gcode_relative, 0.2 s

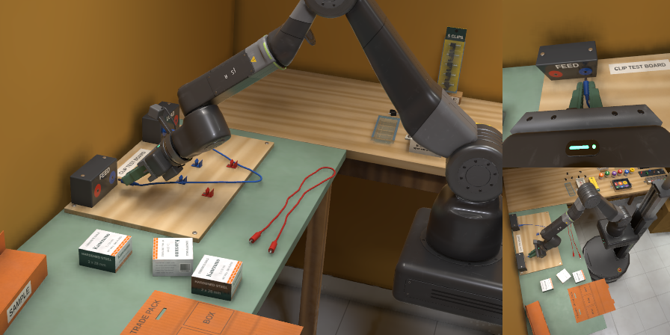R 749 92 852, 77 1 -64, 2 -100 0, 10. Base. Camera 19 1468 1662, 28 -85 -45, -94 -34 5

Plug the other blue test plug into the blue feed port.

G91 G1 X1.6 Y0.3 Z0.1 A0.0 B0.0 C0.0 S0.0
